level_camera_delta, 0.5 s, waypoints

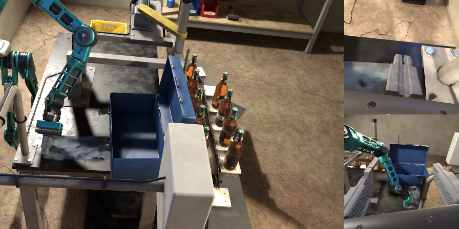R -752 650 1176, 99 7 13, 15 -26 -95, 94. L -344 1154 1065, -3 60 -80, -100 0 3, 2. Camera 1177, 9 64 76, 99 -14 0

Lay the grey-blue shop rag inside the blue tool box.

R500500500 L500500500500500500512
